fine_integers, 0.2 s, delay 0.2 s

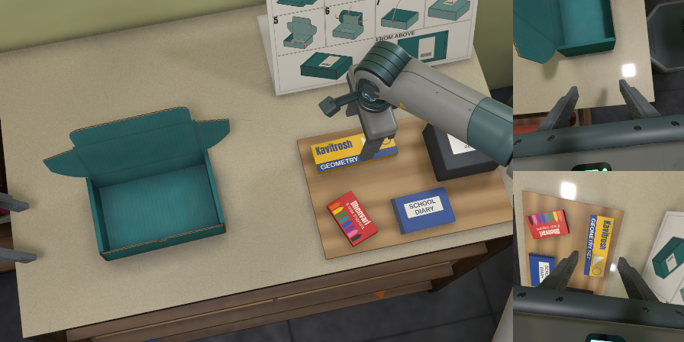R 682 -306 108, 0 0 -100, 100 2 0, 79. L 626 324 129, 1 -34 -94, -100 -2 0, 83. Base. Camera 255 -6 1324, 31 -7 -95, -22 -97 0
68190,-30571,10810,21953,22396,-18,7946,62572,32391,12945,20521,-20211,3632,8268,0,0,0

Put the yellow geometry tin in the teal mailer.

68061,-30496,7950,21957,22391,-18,7946,62555,32391,12943,20527,-20204,3634,8268,8,-12,-5
